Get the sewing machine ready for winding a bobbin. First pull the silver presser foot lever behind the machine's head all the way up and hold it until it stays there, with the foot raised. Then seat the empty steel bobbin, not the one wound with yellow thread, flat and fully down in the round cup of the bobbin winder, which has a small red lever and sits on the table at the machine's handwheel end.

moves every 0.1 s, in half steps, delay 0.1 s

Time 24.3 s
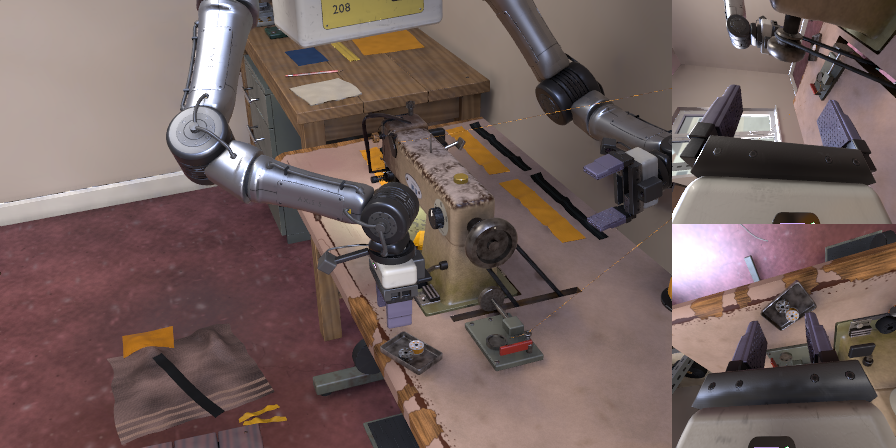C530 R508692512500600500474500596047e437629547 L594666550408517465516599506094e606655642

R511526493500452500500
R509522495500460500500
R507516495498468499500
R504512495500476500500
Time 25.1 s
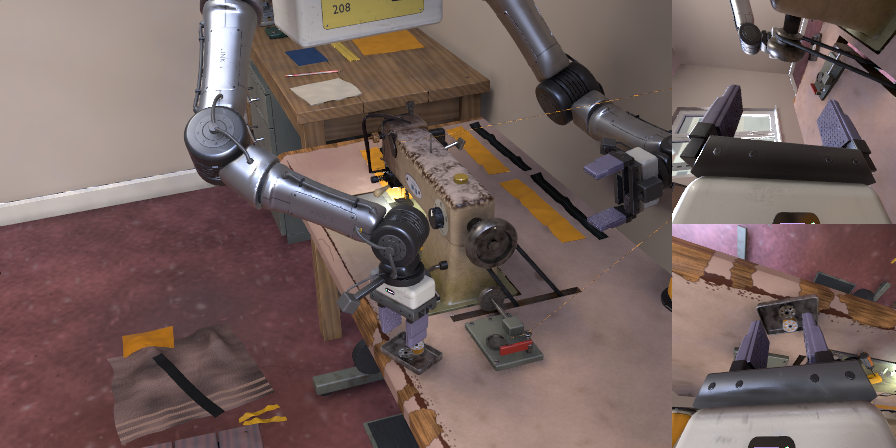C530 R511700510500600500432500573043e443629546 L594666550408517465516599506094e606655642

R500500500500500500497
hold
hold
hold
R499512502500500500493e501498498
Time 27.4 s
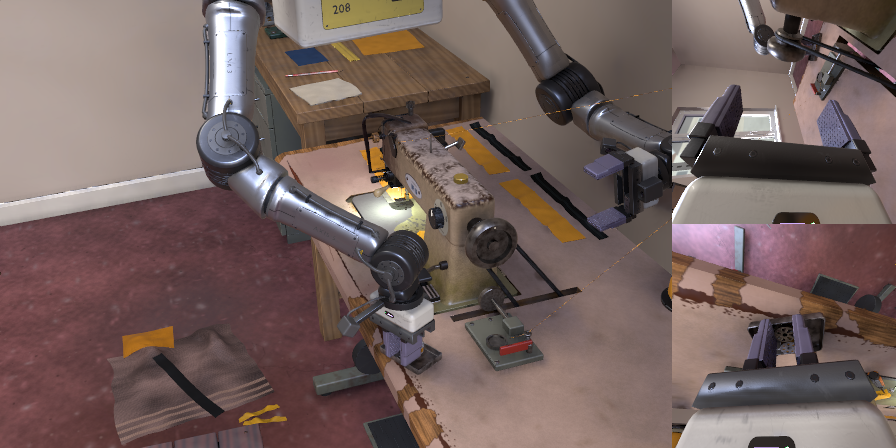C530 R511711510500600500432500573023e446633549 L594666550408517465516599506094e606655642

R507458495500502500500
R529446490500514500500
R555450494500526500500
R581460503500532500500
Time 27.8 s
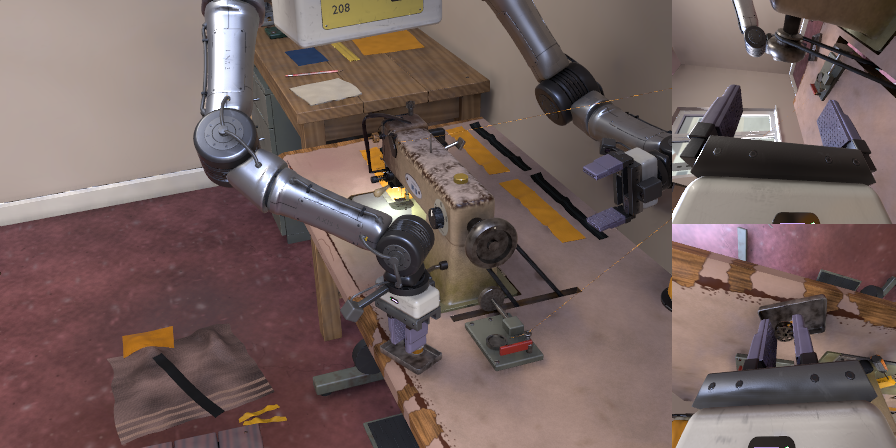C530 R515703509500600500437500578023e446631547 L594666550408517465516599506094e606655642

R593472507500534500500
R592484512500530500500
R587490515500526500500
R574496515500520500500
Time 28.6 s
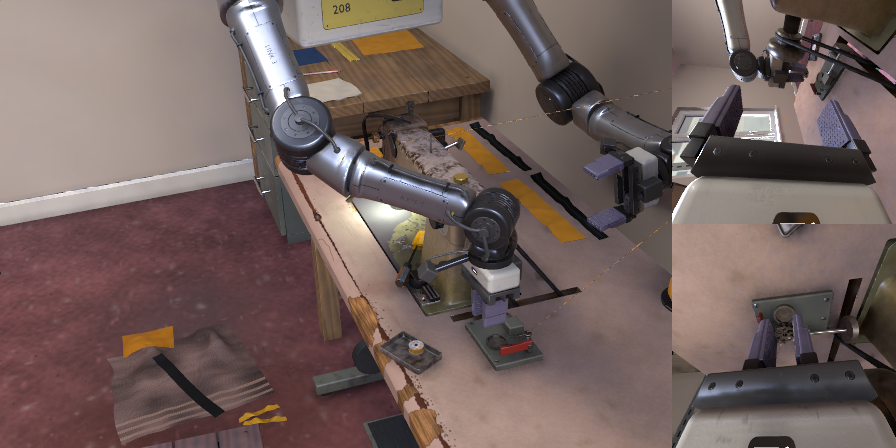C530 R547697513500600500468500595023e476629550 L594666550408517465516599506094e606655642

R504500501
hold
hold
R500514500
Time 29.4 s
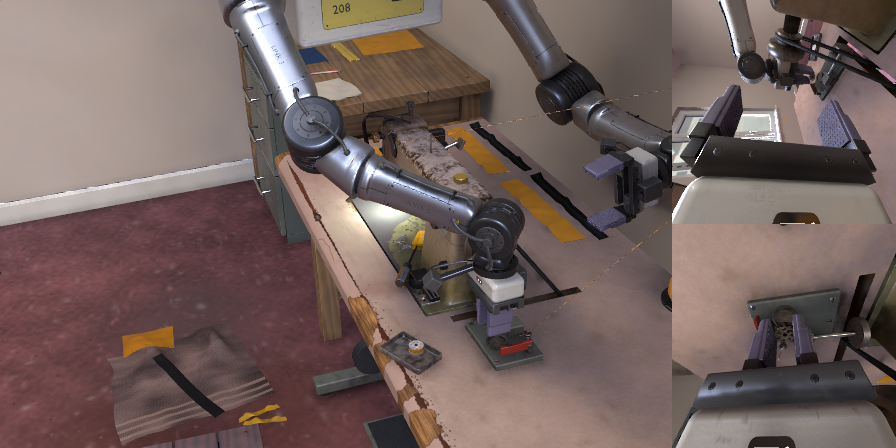C530 R548703514500600500469500595023e481630553 L594666550408517465516599506094e606655642

R500524500
R500518500
R500514500
hold
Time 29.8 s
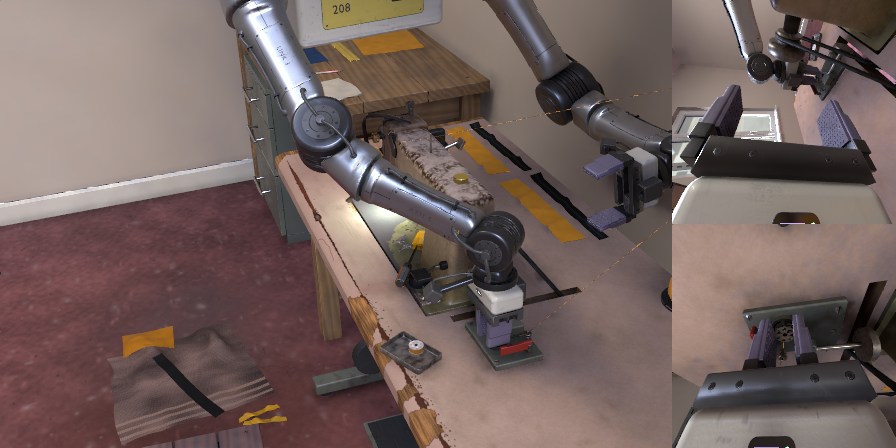C530 R548708514500600500469500595023e484631555 L594666550408517465516599506094e606655642

R500504500
hold
hold
R500500500
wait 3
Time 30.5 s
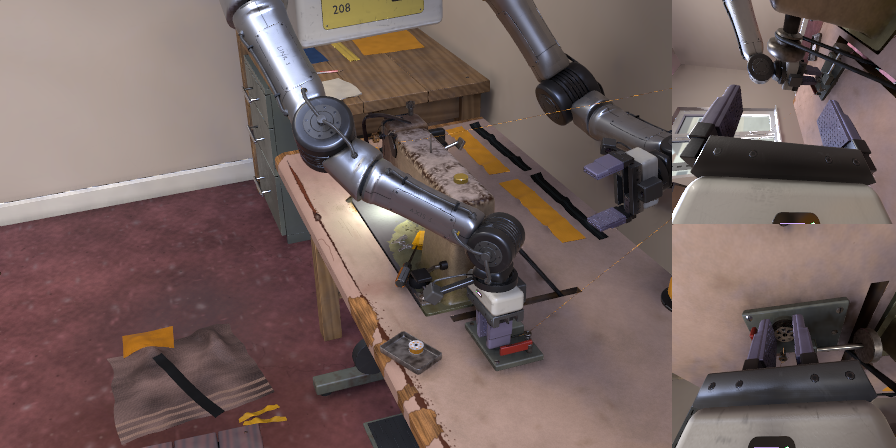C530 R548708514500600500469500595023e485631555 L594666550408517465516599506094e606655642

R500500500500500500510
R500500500500500500508
hold
hold
R500492500
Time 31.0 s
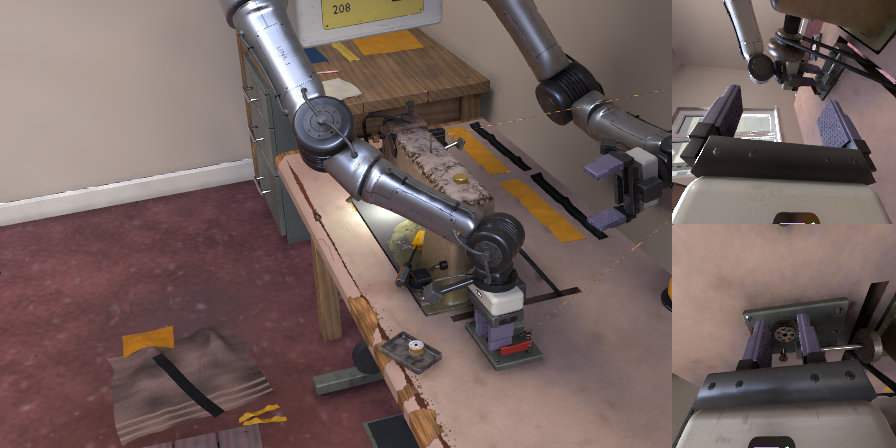C530 R548708514500600500469500595033e485631556 L594666550408517465516599506094e606655642

R499470502
R488450495500500503508
R464438480
R448438472500500500533
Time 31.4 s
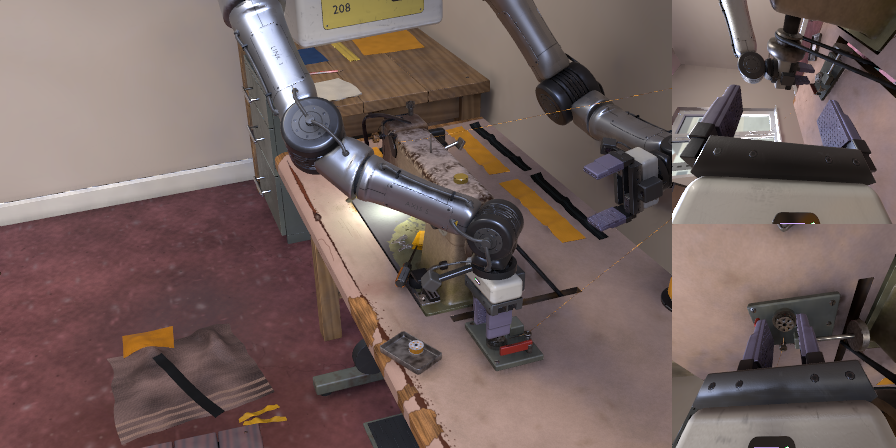C530 R546701513499600500469500595031e480630553 L594666550408517465516599506094e606655642

R439450467
R442462470501500498540
R451474475500500500540
R464482480500500500537
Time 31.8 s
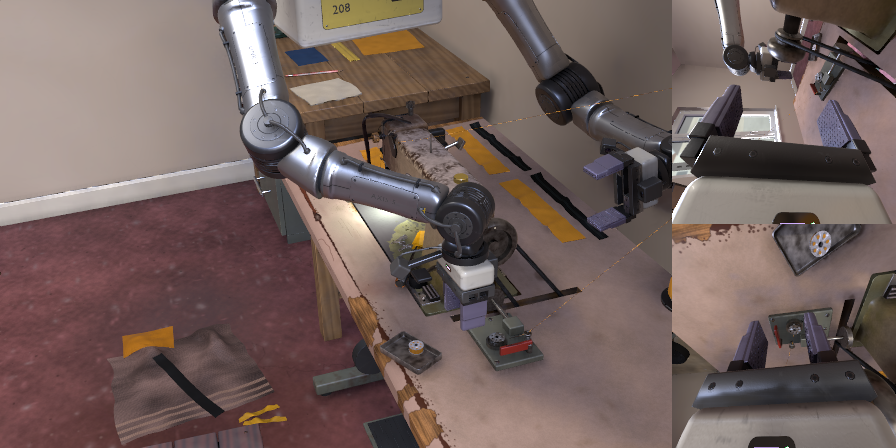C530 R534690506500600500469500595052e466628546 L594666550408517465516599506094e606655642

R482492490
hold
hold
hold
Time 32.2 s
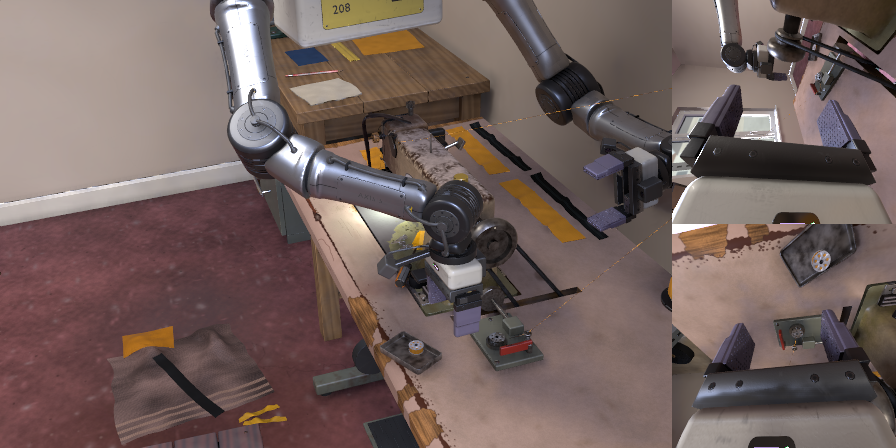C530 R531689505500600500469500595084e461627545 L594666550408517465516599506094e606655642

hold
hold
hold
hold
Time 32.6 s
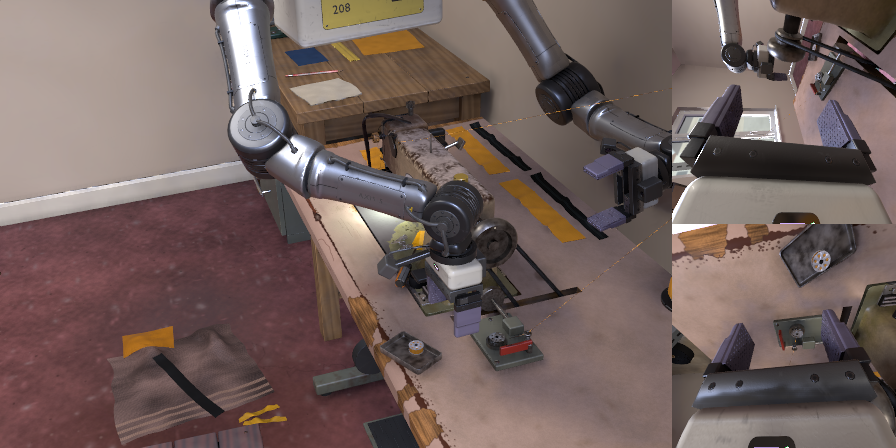C530 R530689505500600500469500595084e461627545 L594666550408517465516599506094e606655642

hold
hold
hold
hold
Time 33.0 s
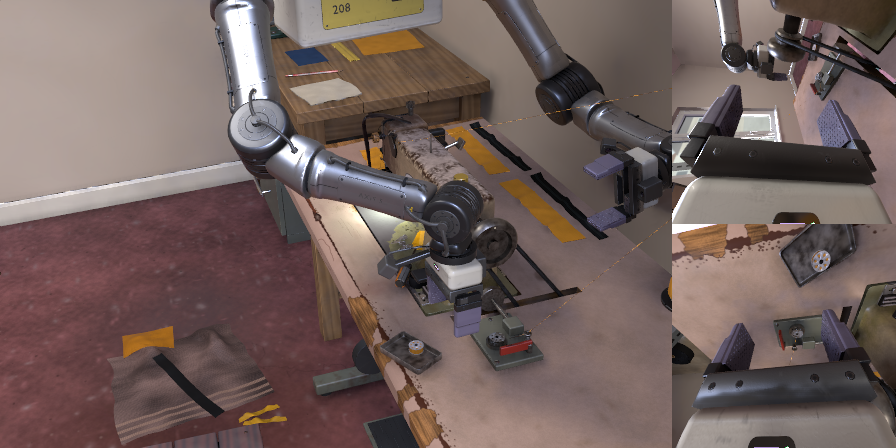C530 R530689505500600500469500595084e461627545 L594666550408517465516599506094e606655642

done
